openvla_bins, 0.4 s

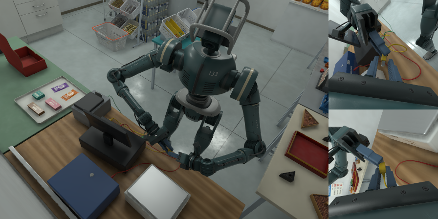R 27 212 1087, 61 79 6, -76 56 34, 16. L 42 232 1065, -72 -12 69, 61 38 70, 27. Base. Camera 1080, 10 -67 -74

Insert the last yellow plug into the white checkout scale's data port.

127 130 129 128 128 138 0 142 138 108 132 129 119 78 128 128 128
